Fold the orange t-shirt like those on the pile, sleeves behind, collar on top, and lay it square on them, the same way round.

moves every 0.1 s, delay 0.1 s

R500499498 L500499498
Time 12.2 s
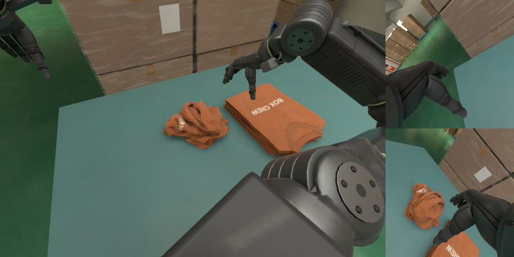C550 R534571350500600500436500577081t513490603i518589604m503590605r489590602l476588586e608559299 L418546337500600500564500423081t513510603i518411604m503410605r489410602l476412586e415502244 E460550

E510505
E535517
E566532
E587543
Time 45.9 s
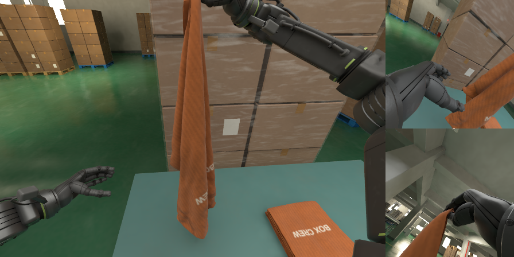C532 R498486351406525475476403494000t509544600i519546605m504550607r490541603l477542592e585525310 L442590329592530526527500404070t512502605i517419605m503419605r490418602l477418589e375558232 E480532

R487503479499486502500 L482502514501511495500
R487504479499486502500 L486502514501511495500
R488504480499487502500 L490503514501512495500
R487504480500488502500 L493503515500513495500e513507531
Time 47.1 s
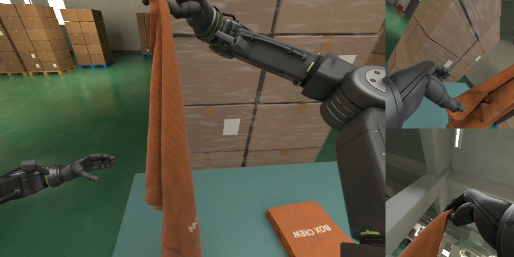C533 R485491331423519439486402488000t509544600i519546605m504550607r490541603l477542592e574526316 L432592344598512482482500402070t512502605i517419605m503419605r490418602l477418589e391557262 E480532

R497501492 L503501503500505498500
hold
hold
hold
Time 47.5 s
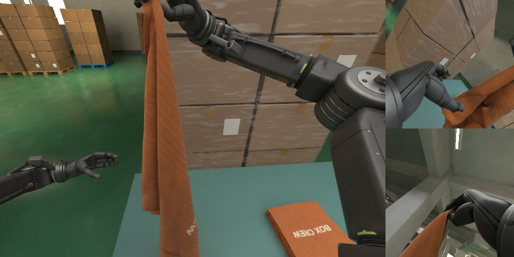C533 R483492328426517435487402488000t509544600i519546605m504550607r490541603l477542592e572527317 L433593346596509474474500403070t512502605i517419605m503419605r490418602l477418589e396561268 E480532

hold
hold
R500500499
hold
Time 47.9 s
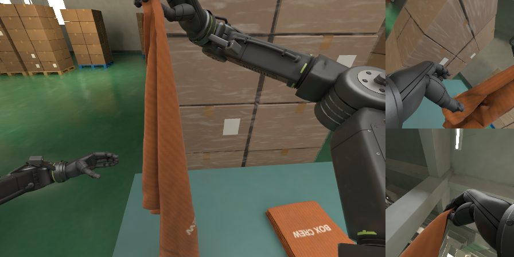C533 R483492328426517435487402488000t509544600i519546605m504551607r490541603l477542592e572527317 L433593346596509474474500403070t512502605i517419605m503419605r490418602l477418589e396561268 E480532

hold
hold
hold
hold
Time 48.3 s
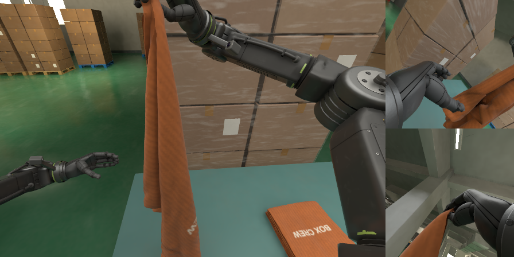C533 R483492329426517435487402488000t509544600i519546605m504551607r490541603l477542592e572527317 L433593346596509474474500403070t512502605i517419605m503419605r490418602l477418589e396561268 E480532

hold
hold
hold
hold
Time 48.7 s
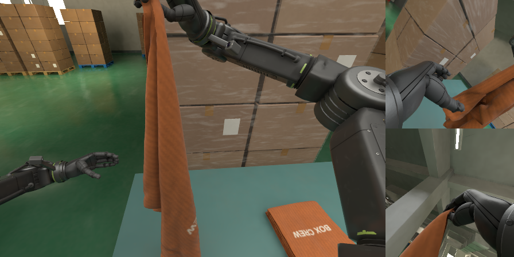C533 R483492329426517435487402488000t509544600i519546605m504551607r490541603l477542592e572527317 L433593346596509474474500403070t512502605i517419605m503419605r490418602l477418589e396561268 E480532

hold
hold
hold
hold
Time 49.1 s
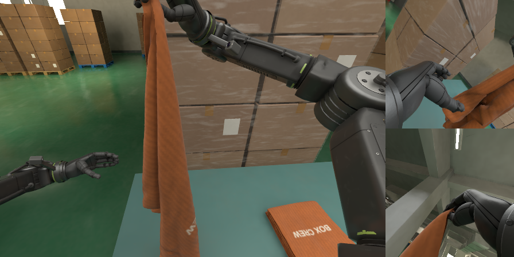C533 R483492329426517435487402488000t509544600i519546605m504551607r490541603l477542592e572527317 L433593346596509474474500403070t512502605i517419605m503419605r490418602l477418589e396561268 E480532

hold
hold
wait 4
L503500494500498499500
L507500489500496499500i500501500r500501500
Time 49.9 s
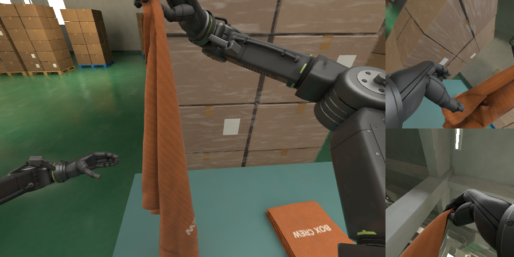C533 R483492329426517435487402488000t509544600i519546605m504551607r490541603l477542592e572527317 L433593346596509474474500403070t512502605i517419605m503419605r490418602l477418589e396561268 E480532

L512501482500494498500
L515502477500492498500r500501500l500501500
L517502474500491497500t500495500i500503500m500502500
L518503473500490497500t500499500i500501500m500501500r500501500l500501500
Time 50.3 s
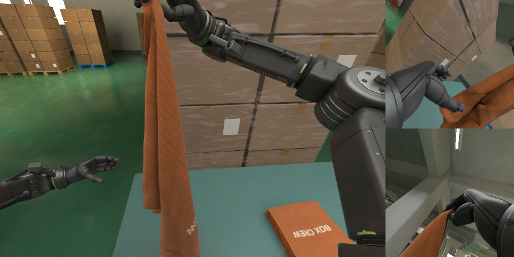C533 R483492329426517435487402488000t509544600i519546605m504551607r490541603l477542592e572527317 L437594342598507480480500402069t512502605i517420605m503419605r490419602l477419589e390558261 E480532

L519503473500490497500t500496500i500502500m500502500
L519503473500490497500t500501500i500499500m500501500l500502501
L519503473500491497500
L518503473500491497500r500501500
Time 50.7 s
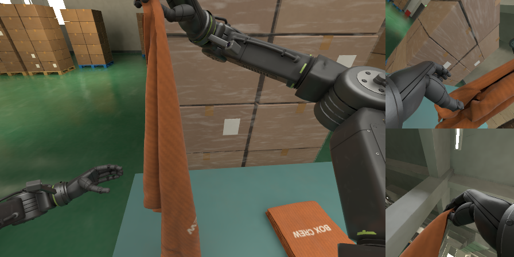C532 R483492329426517435487402488000t509544600i519546605m504551607r490541603l477542592e572527317 L443595334600503493493500400064t513499605i517422605m503421605r490420602l477420589e383559251 E480532

L515503477500493498500
L512501482500494499500
L507500489
hold
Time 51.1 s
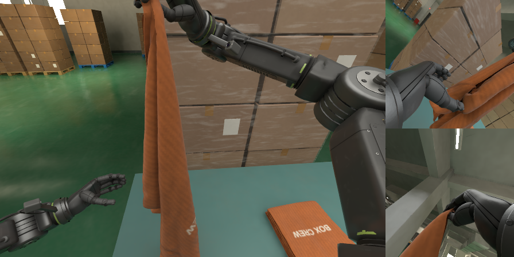C532 R483492329426517435487402488000t509544600i519546605m504551607r490541603l477542592e572527317 L448596326600501502502500400066t512500605i517421605m503421605r490421602l477422590e379563242 E480532

hold
hold
hold
hold
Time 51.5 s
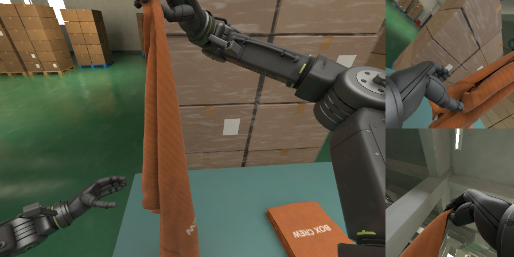C532 R483492329426517435487402488000t509544600i519546605m504551607r490541603l477542592e572527317 L449596325600501504504500400066t512500605i517421605m503421605r490421602l477422590e378564240 E480532

L505499498500501499500t500501500i500501500l500499500
L510499498500502499500t500496500i500503500m500502500r500501500
L517499498500503499500t500499500i500502500m500501500
L521499498500504500500t500496500i500503500m500502500r500502500l500501501
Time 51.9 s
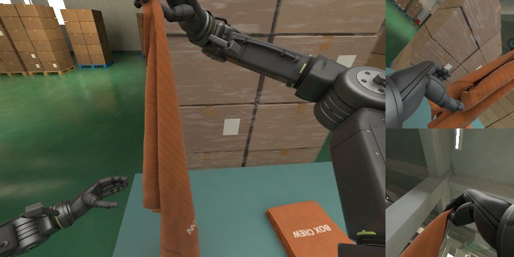C532 R483492329426517435487402488000t509544600i519546605m504551607r490541603l477542592e572527317 L451596325600500502502500400064t512499605i517423605m504422605r490421602l477420590e379564241 E480532

L524498498500505500500t500489500i500507500m500504500
L524498497500505500500t500499500i500502500m500501500r500502500l500502501
L524498497500505500500i500499500m500501500
L525498497500505500500t500504500r500502500
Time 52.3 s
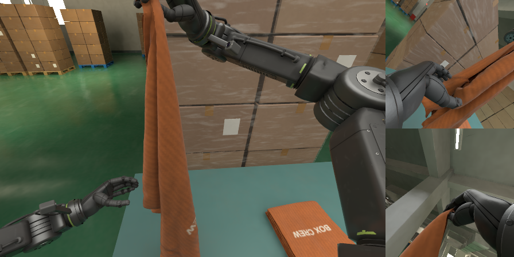C533 R483492329426517435487402488000t509544600i519546605m504551607r490541603l477542592e572527317 L459596324600499497497500400055t512493605i517427605m504425605r490423602l477422591e380565245 E480532

L525498498
L524498498t500501500i500501500
L520499498t500496500i500503500m500501500
L516499498t500500499i500501500
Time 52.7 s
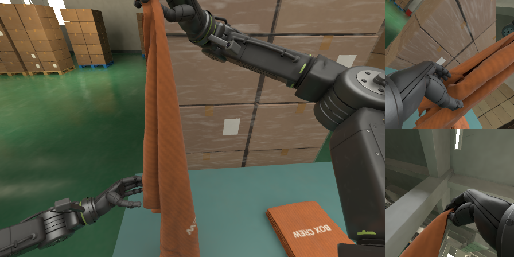C533 R483492329426517435487402488000t509544600i519546605m504551607r490541603l477542592e572527317 L467595324600499493493500400059t512496605i517426605m504425605r490425602l477423591e382566249 E480532

L510499498t500497500i500502500m500502500
Lt500502500i500498500m499500500
Lm500499500
Lm500499500
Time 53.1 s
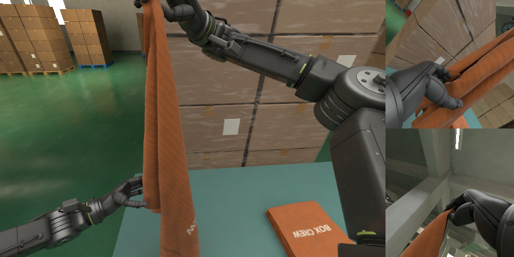C532 R483492329426517435487402488000t509544600i519546605m504551607r490541603l477542592e572527317 L470595324600499493493500400057t512495605i517426605m503426605r490425602l477423591e383568250 E480532

hold
Lt500498500i500503500m500503500r500503500l500503501
Lt500496500m500501500
L501499499t501486499i500508500m500504500r500505500l500506500
L502499499t500497500i500504500m500504500l500504500
Lt500497500i500503500m500502500r499506500l500505500
L502500498t501487498i500509499m500506499r499508500l500506500
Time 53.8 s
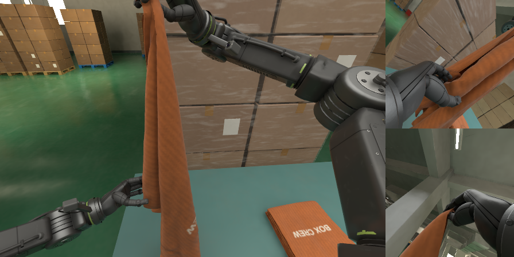C532 R483492329426517435487402488000t509544600i519546605m504551607r490541603l477542592e572527317 L470595324600499493493500400044t513487604i517432605m503429605r490430602l477429592e383568250 E480532

L502500498t500496500i500505500m500504500r500504500l500504500
Lt500498500i500504500m500505500r500503500l500503500
L502499499m500504501
Lt500489498i500506499m500502500r500504500l500504500
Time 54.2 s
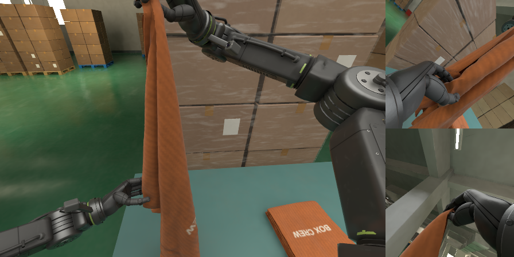C533 R483492329426517435487402488000t509544600i519546605m504551607r490541603l477542592e572527317 L471595324600499493493500400034t513482604i517437605m503434605r489436602l477434592e383569250 E480532

Lt502475493i500513498m500505499r500504500l500504500
Lt504465486i500519495m500509497r500505500l500505500
Lt503472486i500517494m500510497r500505500l500505500
Lt501486493i500511496m500508498r500506500l500506500
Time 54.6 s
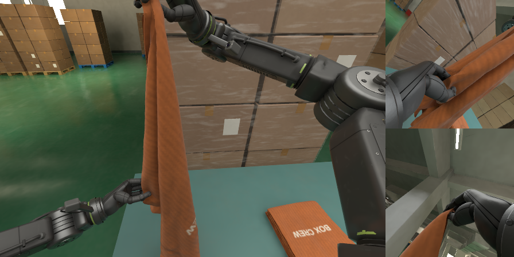C533 R483492329426517435487402488000t509544600i519546605m504551607r490541603l477542592e572527317 L471595324600499493493500400005t514462599i517449603m503440604r489440602l477439592e383569250 E480532

Lt501489495i499512496r500505500
Lt501491497i499512497m500504500r500504500l500504500
Lt501487493i499515495m500505499r500503500l500503500
Lt501487494r500503500l500503500
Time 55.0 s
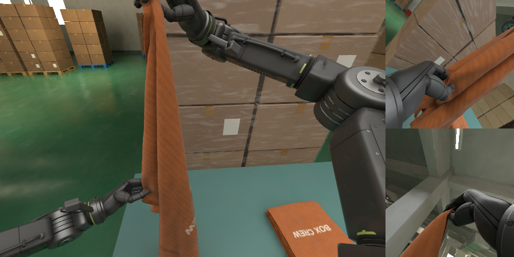C532 R483492329426517435487402488000t509544600i519546605m504551607r490541603l477542592e572527317 L471595324600499493493500400000t514459599i518447604m503445603r489447602l477445592e383569250 E480532

Lt502482490i499518493m500507498r500503500l500503500
hold
Lt502481489i498520492m501507498r500502500
Lt502480488i497521492m501508498r500502500l500501500
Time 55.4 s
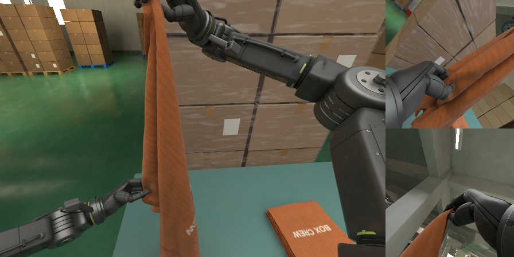C533 R483492329426517435487402488000t509544600i519546605m504551607r490541603l477542592e572527317 L471595324600499493493500400000t515459599i519447605m503447604r489450602l476449592e383569250 E480532

Lm501508497l500502500
Lt503479487i500522491r500502500
Lm500508497
hold
